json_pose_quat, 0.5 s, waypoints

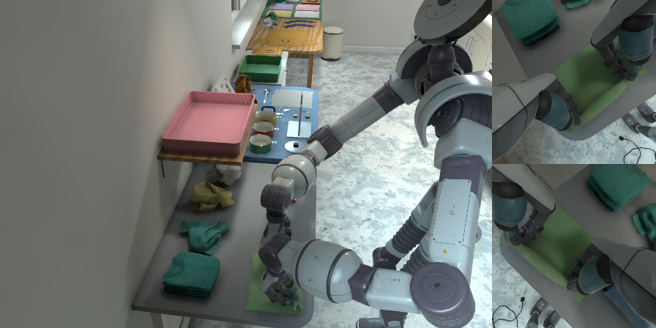R 479 225 781, -62 -7 -78, 75 25 -61, 0, tips 22 44 155, 31 63 155, 6 60 154. L 461 386 781, -62 -6 -79, -79 10 61, 0, tips 21 -46 154, 29 -65 155, 5 -63 155. Base. Camera 456 1285 1892, 13 -82 -56, -99 -15 -1
{"right": {"position": [0.479, 0.225, 0.781], "rotation": [0.239, -0.571, -0.752, 0.225], "gripper": 0.000, "thumb": [0.022, 0.044, 0.155], "index": [0.031, 0.063, 0.155], "middle": [0.006, 0.060, 0.154]}, "left": {"position": [0.461, 0.386, 0.781], "rotation": [0.261, 0.641, -0.694, -0.198], "gripper": 0.000, "thumb": [0.021, -0.046, 0.154], "index": [0.029, -0.065, 0.155], "middle": [0.005, -0.063, 0.155]}, "base": [0.000, 0.000, 0.000]}

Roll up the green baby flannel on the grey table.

{"right": {"position": [0.491, 0.227, 0.781], "rotation": [0.263, -0.565, -0.743, 0.245], "thumb": [0.023, 0.059, 0.151], "index": [0.030, 0.056, 0.152], "middle": [0.006, 0.058, 0.153]}, "left": {"position": [0.473, 0.387, 0.780], "rotation": [0.283, 0.635, -0.685, -0.218], "thumb": [0.023, -0.060, 0.150], "index": [0.029, -0.055, 0.152], "middle": [0.006, -0.060, 0.153]}}
